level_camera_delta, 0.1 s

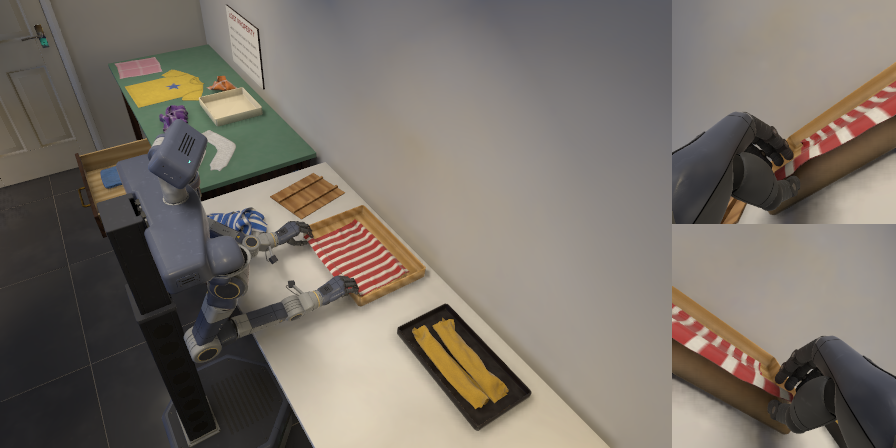R 49 1305 1129, 64 67 37, 58 -74 34, 20, tips 15 29 125, 21 64 125, 4 64 125, -13 65 121, -27 66 109. L -110 1305 1393, 64 67 37, -58 74 -34, 20, tips 15 -29 124, 21 -64 126, 4 -64 125, -13 -65 122, -28 -67 110. Base. Camera 2159, 0 66 75, 100 0 0

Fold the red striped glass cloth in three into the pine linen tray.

R503500502502500498499t500500500i500499500m500500500r500500500l500500500 L505501502501500497499t500500500i500500500m500500500r500500500l500500500 B500500500
